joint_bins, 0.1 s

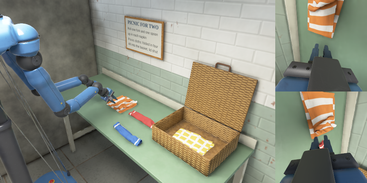R joints -16 12 86 -10 -59 -75, 636 -91 933, 64 3 -77, 76 4 64, 20. L joints -17 13 85 -11 -59 -74, 638 80 935, 64 -3 -77, -77 4 -64, 19. Torso joints 783. Base. Camera -203 -1284 1772, 59 65 -47, 73 -68 -3

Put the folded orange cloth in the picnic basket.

128 128 128 128 128 128 55 128 128 128 128 128 128 53 128 128 128 128
